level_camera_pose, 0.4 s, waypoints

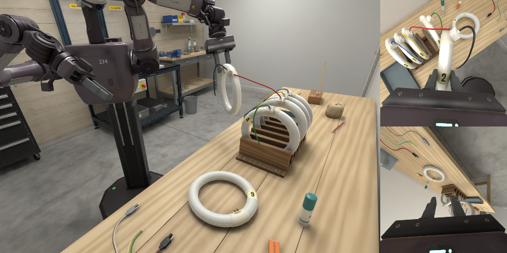R -263 166 558, 75 66 -11, -14 33 93, 36. L 131 149 791, 16 90 -40, -98 9 -18, 30. Camera 467, -2 45 89, 100 5 0
R434542390575566489486533593036 L533537448516590460402509482030

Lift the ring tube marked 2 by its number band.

R441543387570570487505514599036 L530541449510587451402517509000
